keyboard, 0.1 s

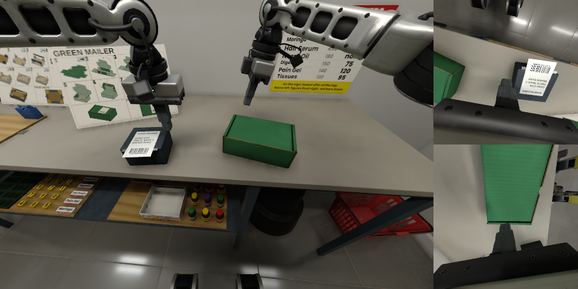R 96 202 428, -18 98 1, -5 0 -100, 0. L -130 217 316, 0 100 7, -100 0 4, 0. Base. Head 0 42. Camera 364, 0 67 74, 100 0 0

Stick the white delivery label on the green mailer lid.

B -5 0 3.0
